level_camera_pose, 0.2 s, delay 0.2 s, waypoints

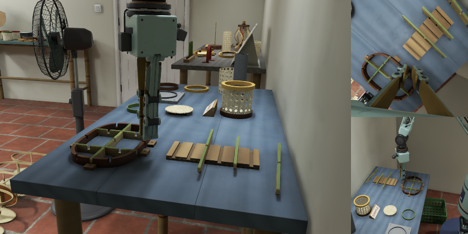R -57 240 686, -1 100 0, 37 0 -93, 18. Camera 310, 1 30 95, 100 -2 0
R486560422499600500537500407018

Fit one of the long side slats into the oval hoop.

R503560422500600500579500439019
